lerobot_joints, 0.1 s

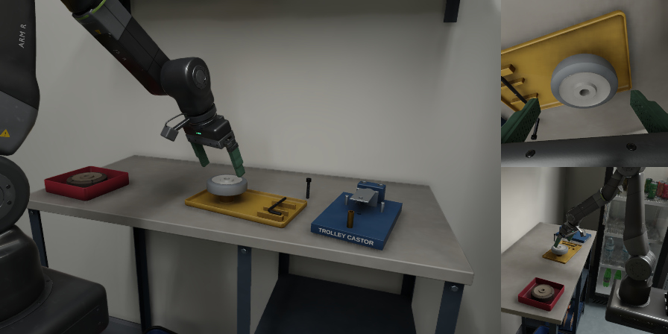R joints 12 24 107 -6 25 12, 498 -174 97, 40 -14 -91, 33 94 0, 110. Torso joints 432. Base. Camera -221 -540 324, 89 36 -27, 38 -92 2
{"j1.pos": 12.5, "j2.pos": 23.5, "j3.pos": 107.2, "j4.pos": -6.5, "j5.pos": 24.6, "j6.pos": 12.0, "grip.pos": 100, "t1.pos": 432.1, "forward.pos": 0.0, "left.pos": 0.0, "turn_left.pos": 0.0}

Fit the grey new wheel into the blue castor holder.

{"j1.pos": 12.8, "j2.pos": 24.9, "j3.pos": 107.6, "j4.pos": -7.1, "j5.pos": 22.6, "j6.pos": 12.3, "grip.pos": 100, "t1.pos": 432.1, "forward.pos": -0.1, "left.pos": 0.0, "turn_left.pos": 0.0}
